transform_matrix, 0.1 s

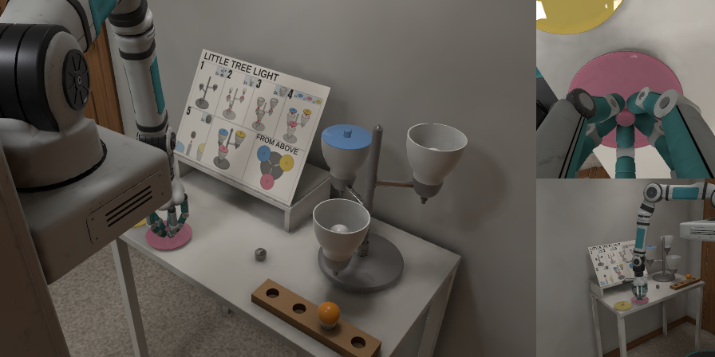R 457 238 28, 0 0 -100, 19 -98 0, 15, tips 0 -15 147, 15 -5 147, 9 12 148, -9 12 148, -15 -5 147. Base. Camera -235 -526 845, 69 46 -55, 56 -83 0
matrix: 0.981 0.194 -0.001 0.457 0.194 -0.981 0.002 0.238 -0.001 -0.002 -1.000 0.028; gripper: 0.015; thumb: 0.000 -0.015 0.147; index: 0.015 -0.005 0.147; middle: 0.009 0.012 0.148; ring: -0.009 0.012 0.148; little: -0.015 -0.005 0.147
base: 0.000 0.000 0.000

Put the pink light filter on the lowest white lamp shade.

matrix: 0.981 0.194 -0.001 0.457 0.194 -0.981 0.002 0.237 -0.001 -0.002 -1.000 0.033; gripper: 0.000; thumb: 0.000 -0.013 0.145; index: 0.011 -0.004 0.145; middle: 0.006 0.008 0.145; ring: -0.007 0.010 0.145; little: -0.012 -0.004 0.145
